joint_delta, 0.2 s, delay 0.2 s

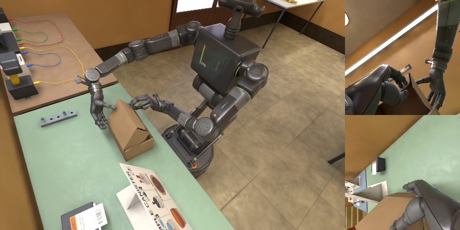R joints 71 23 -72 39 128 -64 45, 626 -79 955, -30 94 -13, 66 11 -74, 96, tips 14 -12 123, 21 105 124, 4 106 126, -12 107 122, -29 94 107. L joints 54 7 -104 85 -69 -95 109, 495 -74 971, 99 -9 -11, -11 0 -99, 10, tips 15 -34 124, 24 -60 126, 7 -59 124, -10 -41 62, -22 -40 57. Torso joints 319. Base. Camera 774 483 1648, -47 -46 -76, -80 59 14

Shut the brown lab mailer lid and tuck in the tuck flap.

R482531507567490546490500t501500500i500500500m500499500r500500500l502497501 L489511514539550517474517t500508500i500493500m500488501r500500503l500500502 B500500500
